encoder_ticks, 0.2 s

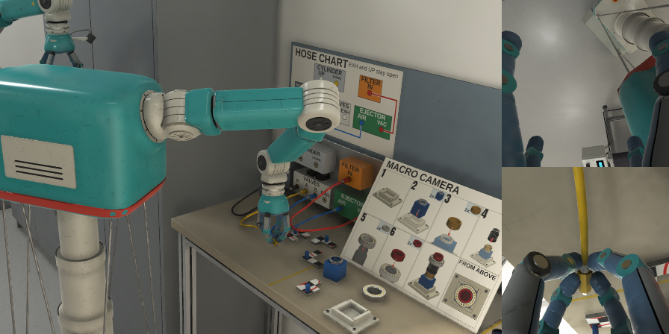R joints 53 98 -97 128 70 -55 147, 221 -463 54, -13 -8 -99, -14 -98 10, 13, tips 0 -12 122, 11 0 123, 0 15 123, -15 0 123. L joints 100 63 -46 133 -50 102 11, 239 179 428, 0 0 -100, 0 -100 0, 126, tips 0 73 123, 73 0 123, 0 -73 123, -73 0 123. Torso joints 554. Camera -1181 -843 835, 88 28 -37, 32 -95 3
2647,3160,941,3509,2842,1418,3723,13,0,-12,122,11,0,123,0,15,123,-15,0,123,3182,2760,1526,3559,1481,3210,2173,126,0,73,123,73,0,123,0,-73,123,-73,0,123,554

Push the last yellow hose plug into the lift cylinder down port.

2679,3166,960,3534,2861,1377,3653,0,0,-4,118,-1,0,116,0,1,116,-3,0,116,3182,2760,1527,3560,1481,3209,2173,126,0,73,123,73,0,123,0,-73,123,-73,0,123,554
